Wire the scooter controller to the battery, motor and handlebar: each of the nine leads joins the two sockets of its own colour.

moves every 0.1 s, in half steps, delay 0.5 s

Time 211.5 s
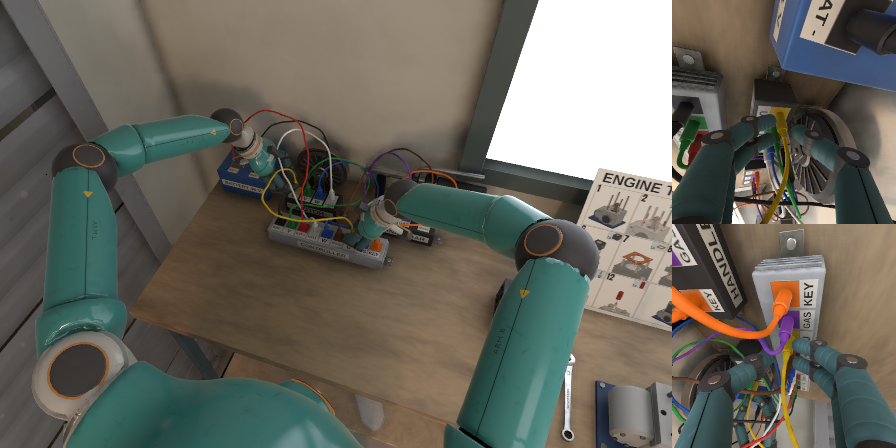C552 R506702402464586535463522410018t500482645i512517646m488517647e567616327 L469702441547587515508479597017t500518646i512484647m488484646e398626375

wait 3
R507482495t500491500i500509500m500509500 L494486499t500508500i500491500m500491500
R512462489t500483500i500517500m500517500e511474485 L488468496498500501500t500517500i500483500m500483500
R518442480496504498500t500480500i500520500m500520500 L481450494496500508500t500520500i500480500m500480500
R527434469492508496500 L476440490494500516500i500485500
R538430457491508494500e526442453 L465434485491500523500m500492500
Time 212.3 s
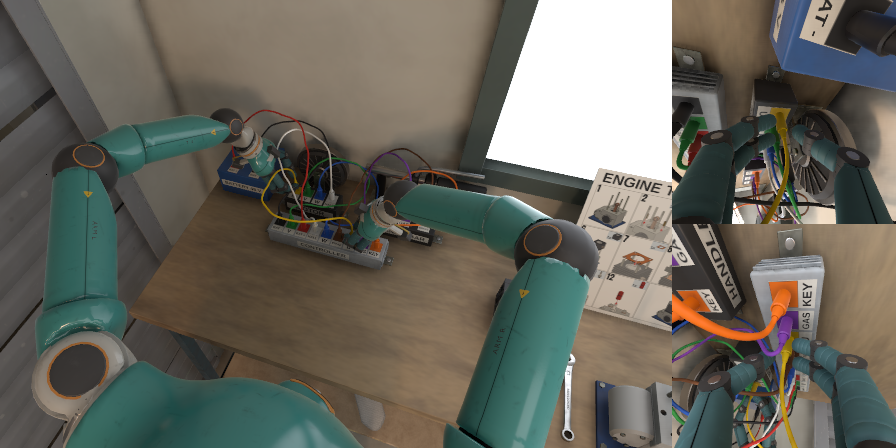C552 R506702402464586535463522410018t500482645i512517646m488517647e567617327 L469702441547587515508479597017t500518646i512484647m488484646e398626375

R546430444491508494500e531438442 L456430479488500525500
R551444429491510494500e536446436 L445438473488500525500
R554458419491510494500e540454431 L439448464489502527500
R554476412488510494500e542466430 L434470453488502528500
R552486410488508494500e546482432 L436482449488500525500
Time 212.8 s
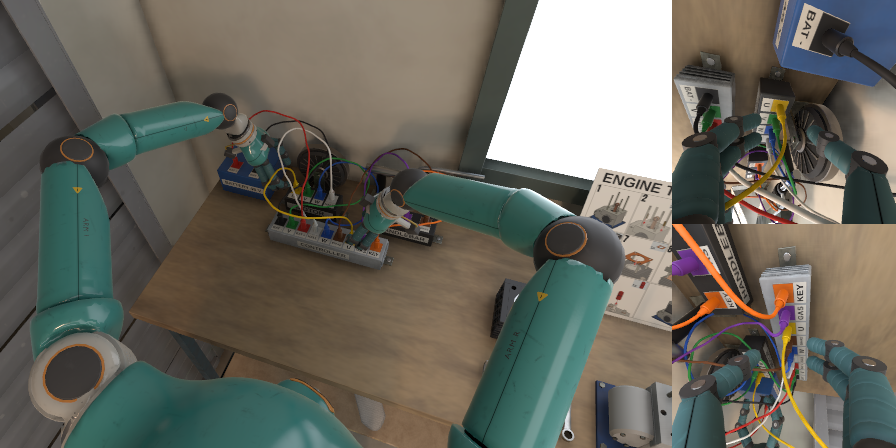C552 R511689397467588534460520410056t500462645i512536646m488536647e572605319 L464690439540591512509483598056t500537646i512464647m488464646e397617372

R547498417491508494500e548500440 L440494452490500524500
R539500430494506495500e545512449 L449498457492500520500
R530500448492504496500e538514459 L463498467493500515500
R523498462493504497500e522510472 L472498478494500512500
R512496482e510502483 L485496489
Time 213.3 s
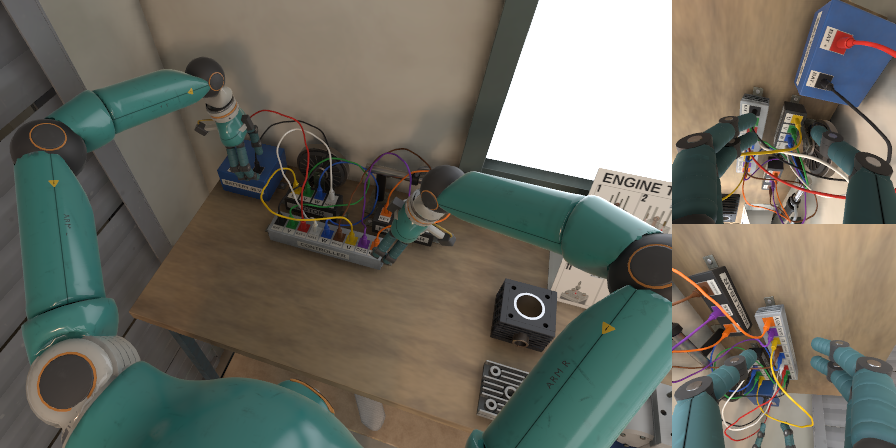C552 R526677375476593529453515413060t500461645i512538646m488538647e583594300 L447677429517598503513495599059t500539646i512462647m488463646e393607367

Re502500496
hold
R498500501
hold
hold
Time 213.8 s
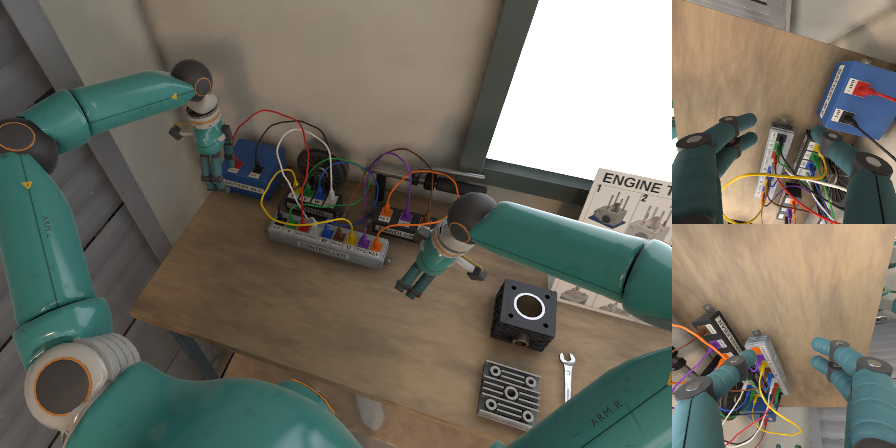C552 R535676360480595525449512415060t500461645i512538646m488538647e591596290 L435675420502600497513503599059t500539646i512462647m488463646e388604363

hold
R500498500
hold
hold
hold
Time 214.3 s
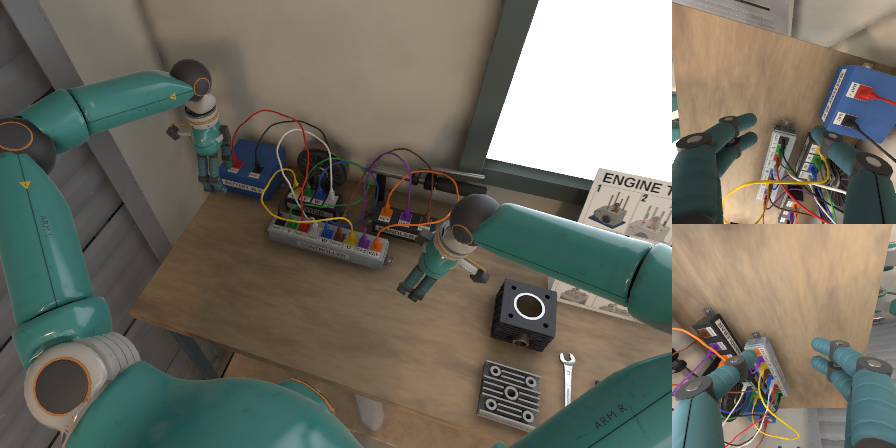C552 R535676360480595524449511415060t500461645i512538646m488538647e591596290 L435675420502600496513503599059t500539646i512462647m488463646e389604363

hold
hold
hold
hold
hold
hold
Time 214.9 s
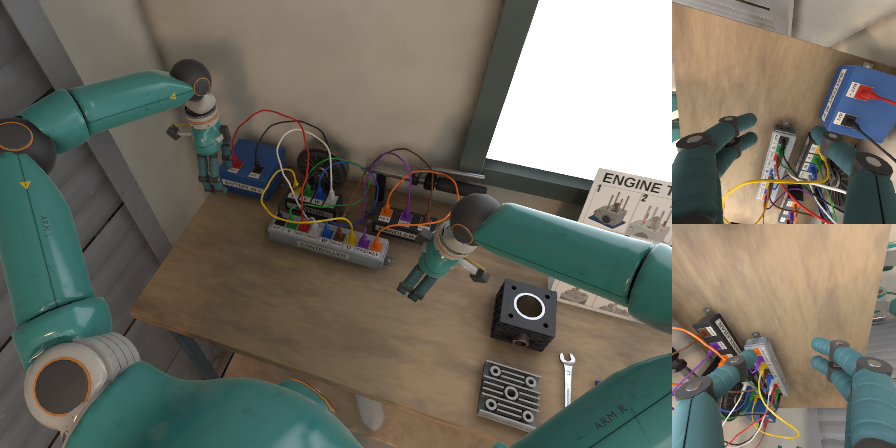C552 R535675360480595524449511415060t500461645i512538646m488538647e591596290 L435675420502600496513503599059t500539646i512462647m488463646e389604363

hold
hold
hold
hold
hold
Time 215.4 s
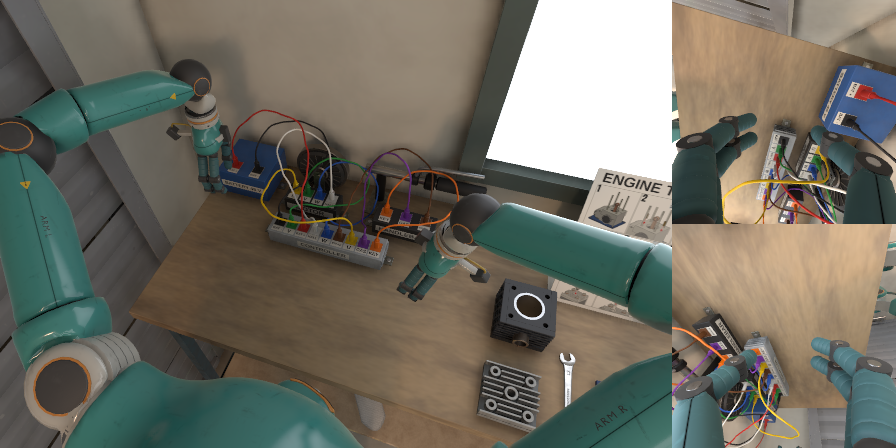C552 R535676360480595524449511415060t500461645i512538646m488538647e591596290 L435675420502600496513503599059t500539646i512462647m488463646e389604363

done
